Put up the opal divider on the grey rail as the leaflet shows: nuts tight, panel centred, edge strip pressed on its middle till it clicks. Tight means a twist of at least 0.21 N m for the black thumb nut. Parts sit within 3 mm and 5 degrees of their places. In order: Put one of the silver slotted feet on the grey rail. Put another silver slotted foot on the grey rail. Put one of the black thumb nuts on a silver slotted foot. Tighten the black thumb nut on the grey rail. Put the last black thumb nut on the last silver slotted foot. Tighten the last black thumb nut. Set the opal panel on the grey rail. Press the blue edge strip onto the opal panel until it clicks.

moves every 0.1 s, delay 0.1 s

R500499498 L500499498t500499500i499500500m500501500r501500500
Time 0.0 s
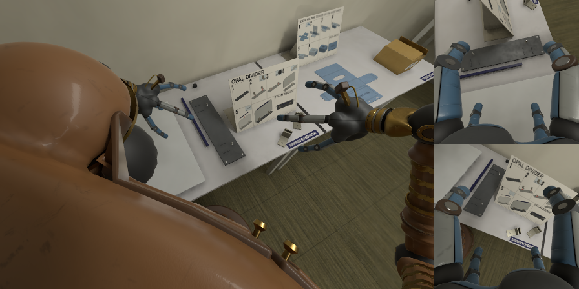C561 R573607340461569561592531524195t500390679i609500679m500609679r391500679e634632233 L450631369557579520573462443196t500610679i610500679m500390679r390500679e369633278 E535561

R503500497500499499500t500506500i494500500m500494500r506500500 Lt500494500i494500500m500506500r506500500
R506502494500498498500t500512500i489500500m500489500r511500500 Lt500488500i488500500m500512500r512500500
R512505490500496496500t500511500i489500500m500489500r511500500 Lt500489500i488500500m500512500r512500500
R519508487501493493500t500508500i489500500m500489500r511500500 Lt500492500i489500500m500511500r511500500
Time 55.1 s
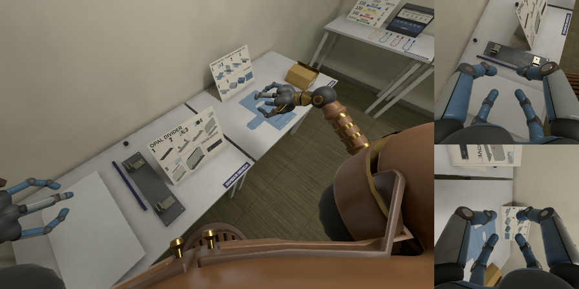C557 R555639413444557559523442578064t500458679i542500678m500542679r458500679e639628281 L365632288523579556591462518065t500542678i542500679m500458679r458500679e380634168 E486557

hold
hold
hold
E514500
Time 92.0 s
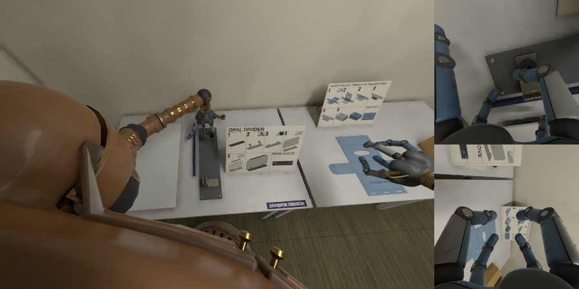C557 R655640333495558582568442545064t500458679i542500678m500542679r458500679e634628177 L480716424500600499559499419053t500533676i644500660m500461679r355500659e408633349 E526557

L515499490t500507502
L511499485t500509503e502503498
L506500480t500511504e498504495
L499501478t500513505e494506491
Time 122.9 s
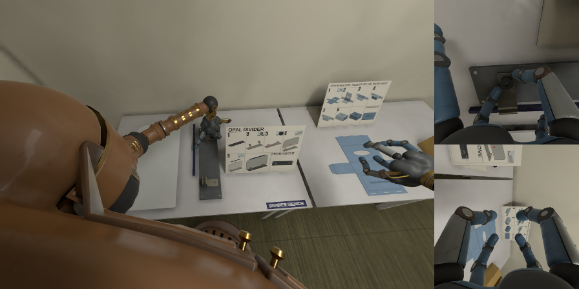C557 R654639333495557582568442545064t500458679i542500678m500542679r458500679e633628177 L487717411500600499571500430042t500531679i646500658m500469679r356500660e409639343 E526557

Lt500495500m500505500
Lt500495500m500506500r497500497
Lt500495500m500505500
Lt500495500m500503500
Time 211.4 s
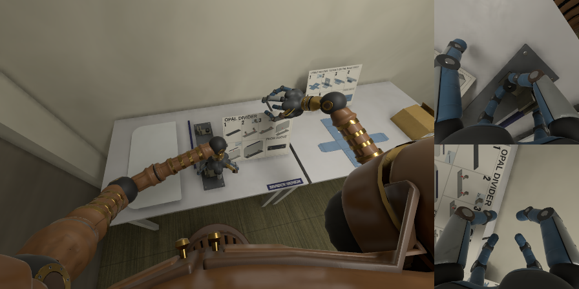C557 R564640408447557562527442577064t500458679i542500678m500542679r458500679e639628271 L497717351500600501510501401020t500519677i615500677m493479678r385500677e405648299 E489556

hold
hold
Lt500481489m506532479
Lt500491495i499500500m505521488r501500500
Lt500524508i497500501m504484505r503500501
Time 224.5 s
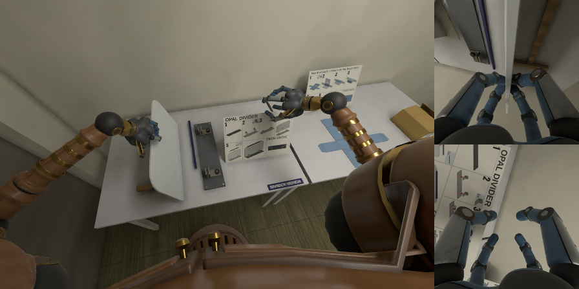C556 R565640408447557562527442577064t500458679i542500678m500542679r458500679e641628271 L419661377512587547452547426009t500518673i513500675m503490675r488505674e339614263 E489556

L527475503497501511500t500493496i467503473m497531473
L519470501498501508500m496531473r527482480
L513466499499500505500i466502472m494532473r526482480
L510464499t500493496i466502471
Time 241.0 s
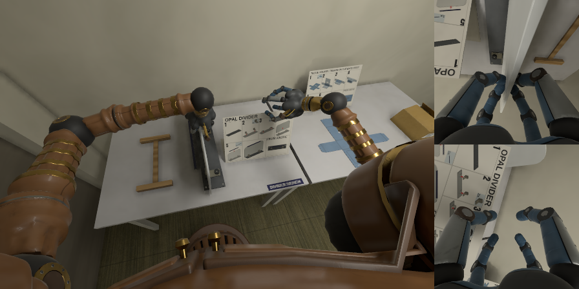C557 R564640408447557562527442577064t500458679i542500678m500542679r458500679e640628270 L474652388486590542452531418009t500519674i514501676m505490674r489504675e384596329 E489556

L499500497t502495497e501501500
L499500497t502495497e502502500
L499500497t502495497e502500501
L499502497499500500500t502495497m494531474e502500501
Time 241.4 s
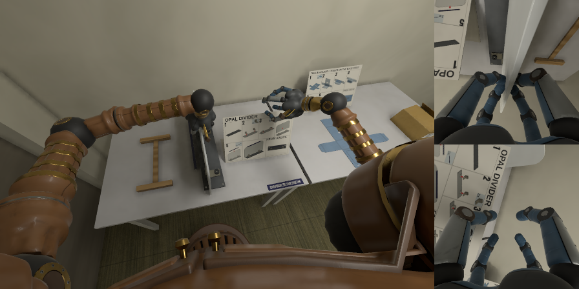C557 R564640408447557562527442577064t500458679i542500678m500542679r458500679e640628271 L474654388486590542452531418009t500518674i513501675m505490674r489504675e384598328 E489556

L499503497t502495497e502501501
Lt502495497e502501501
Lt502495497
Lt502495498
Lt502495498
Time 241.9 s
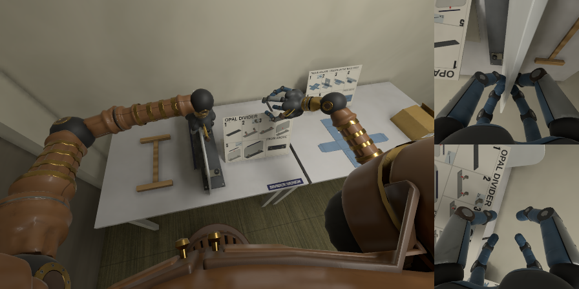C557 R564640408447557562527442577064t500458679i542500678m500542679r458500679e640628271 L474654389487590542452531418009t500518674i513501675m505490674r489503675e384597329 E489556

L499495498500500500500t502495498
Lt502495497
Lt502495497
Lt502495497
L499494497t502495497
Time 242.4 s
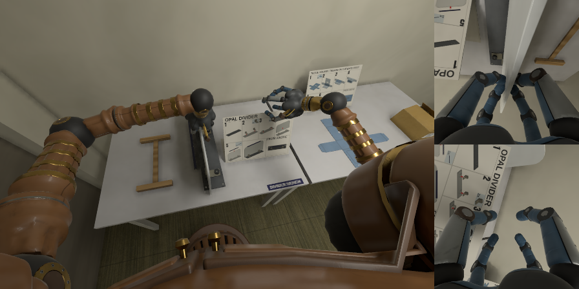C557 R564640408447557562527442577064t500458679i542500678m500542679r458500679e640628271 L474654388487590542452531418009t500519674i514501675m505490674r489504675e383597328 E489556

Lt502495497
Lt502495497
Li465503470m493530474
Li467503472m495528476r525484481
L500499498t500498499i484503489m495514490r513494492
Lt500501500i502502500m498498500r500499500
Li503502500m498497500r499499500
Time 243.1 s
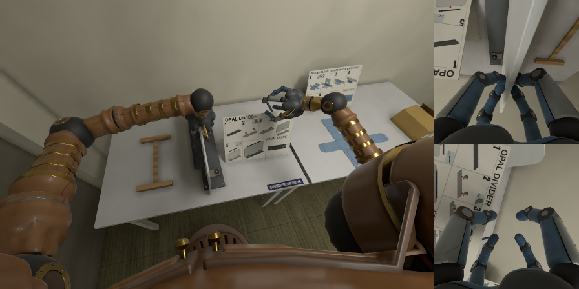C557 R564640408447557562527442577064t500458679i542500678m500542679r458500679e640628271 L474654388487590542452532418010t500519674i514501676m505490674r489505675e384597328 E489556

Lt500501500i503502500m497496500r498499500
Lt500502500i502502500m498497500r498499500
Lt500503500i503501500m498497500r497499500
Lt500512502i513500501m497484502r484497502
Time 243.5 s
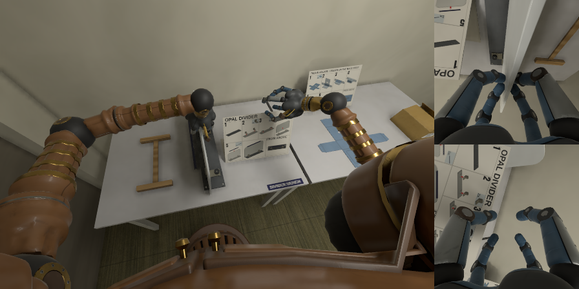C557 R564640408447557562527442577064t500458679i542500678m500542679r458500679e640628271 L474653389487590542452531418016t500521675i518502676m504486674r486505675e384597329 E489556

Lt500516504i514499502m496480504r482496503
Lt500510503m497485503r486497503
Lt500502502i505499502m498494502
Lt500497501
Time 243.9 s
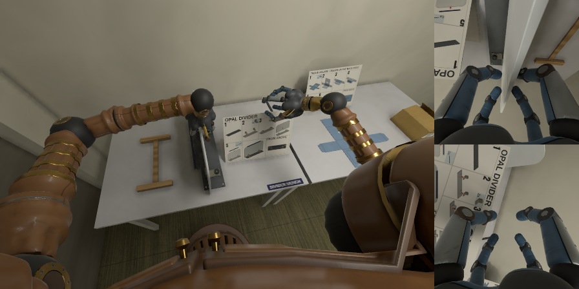C557 R564640408447557562527442577064t500458679i542500678m500542679r458500679e640628271 L474654388487590542452531418049t500536678i532502678m500467678r469501678e384597329 E489556

Li500498501m500501501
Lt500498500
hold
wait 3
L499499499
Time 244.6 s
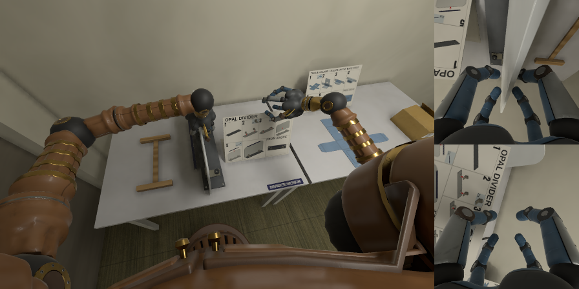C557 R564640408447557562527442577064t500458679i542500678m500542679r458500679e640628271 L474654389487590542452531418045t500532679i532500679m500468679r468501678e384597329 E489556

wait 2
Li501500500m500499500r499499501
L500499497
L500496495
L501487491500499500500
L500477489499499499500
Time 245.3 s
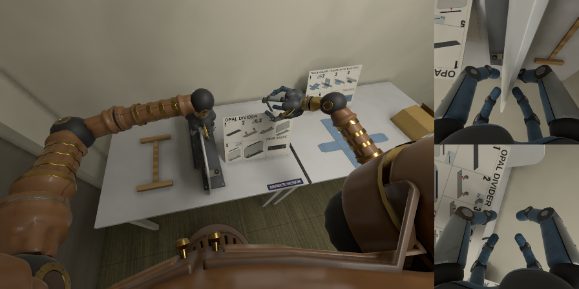C557 R564640408447557562527442577064t500458679i542500678m500542679r458500679e640628271 L474652387486590542452531418046t500532679i533500679m500467679r467500679e384597329 E489556

L494471490499497497500e493491500
L485471492499494494500e481483496
L475477495499491490500e472482489
L466485498498488487500e465497478
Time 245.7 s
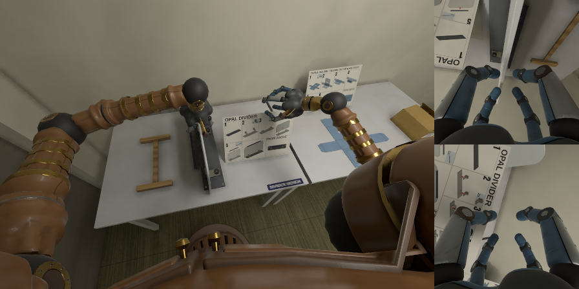C557 R564640408447557562527442577064t500458679i542500678m500542679r458500679e640628271 L470641384490591540459533415046t500532679i533500679m500467679r467500679e379593328 E489556

L460498502497485484500e464518467
L459512504496483482500e467531460
L462524504495483482500
L467532503495482482500
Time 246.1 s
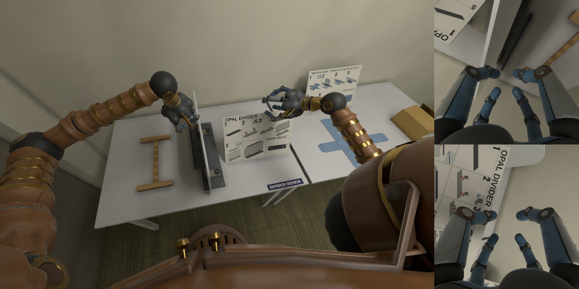C556 R564640408447557562527442577064t500458679i542500678m500542679r458500679e641628271 L455643385504594535489535407046t500532679i533500679m500467679r467500679e364598315 E489556

L474540502494482482500
L479546502493482483500e497544461
L483549502492482484500e503540466
L486549504491482484500e509538471
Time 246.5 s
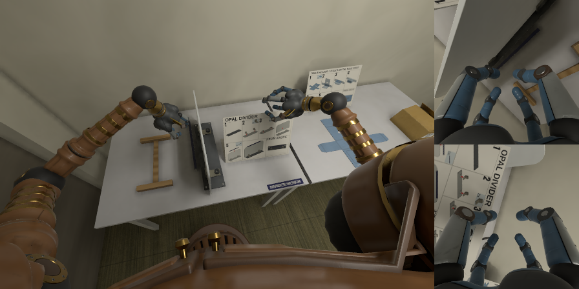C556 R565640408447557562527442577064t500458679i542500678m500542679r458500679e641628271 L445661387521594528524523406046t500532679i533500679m500467679r467500679e359618296 E489556

L492549508490482484500e516534481
L499546513489482485500e523530491
L506544519489483486500e531528501
L512542522488483486500e532521510
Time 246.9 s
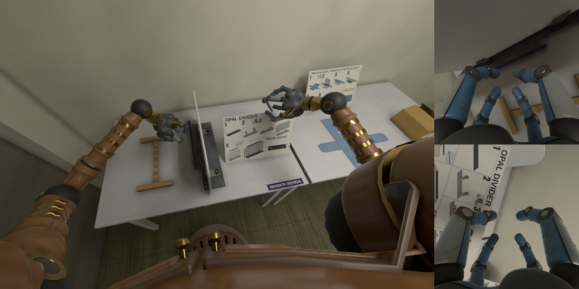C556 R565640408447557562527442577064t500458679i542500678m500542679r458500679e641628272 L443683392537591520551498414046t500532679i533500679m500467679r467500679e366633287 E489556

L515540524487484487500e530512518
L516536525488485488500e529505522
L515530522490486490500e526502520
L512523517492489492500e521501517
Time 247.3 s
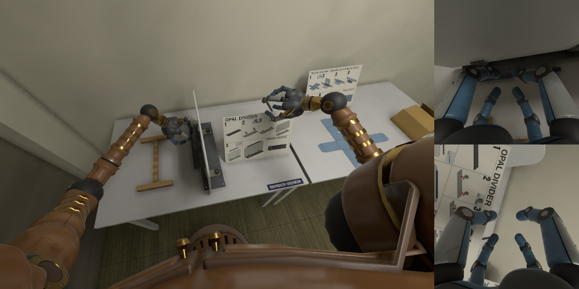C557 R565640408447557562527442577064t500458679i542500678m500542679r458500679e640628271 L450700402550586511567470432046t500532679i533500679m500467679r467500679e379639294 E489556

L508516511495492494500e515500513
L505509507498495496500
L502503503
hold
